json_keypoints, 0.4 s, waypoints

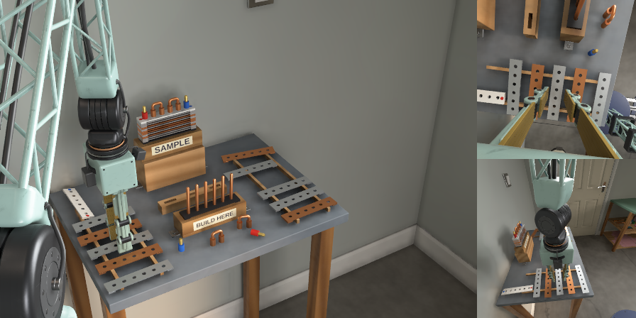R 568 -310 839, 0 0 -100, -100 0 0, 44. Base. Camera -597 18 1795, 74 -41 -53, -49 -87 -1
{"arm": {"points": [568.3, -310.4, 958.5, 600.1, -310.2, 838.4, 535.9, -310.2, 838.6]}, "base": [0.0, 0.0, 0.000]}

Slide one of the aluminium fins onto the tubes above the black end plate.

{"arm": {"points": [567.1, -309.9, 954.5, 589.1, -310.0, 834.7, 546.9, -310.4, 834.4]}, "base": [-0.2, 0.0, 0.000]}
